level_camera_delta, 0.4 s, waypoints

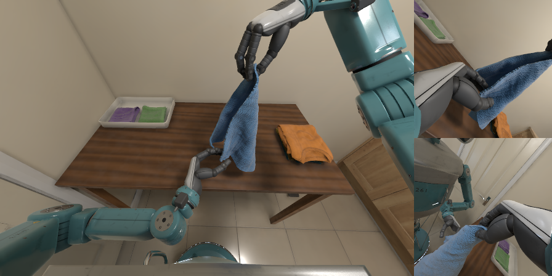R 102 141 317, -20 96 -21, -93 -26 -27, 0, tips 16 40 124, 21 54 125, 4 54 124. L 48 355 234, 91 -8 40, 39 -14 -91, 28, tips 16 -25 124, 21 -67 126, 4 -69 125. Base. Head 0 49. Camera 1353, 0 75 66, 100 0 0

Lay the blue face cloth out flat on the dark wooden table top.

R500500500t501517493i499489496m500496498 L498501507500500500484t500493500i500510500m500509500 E501500
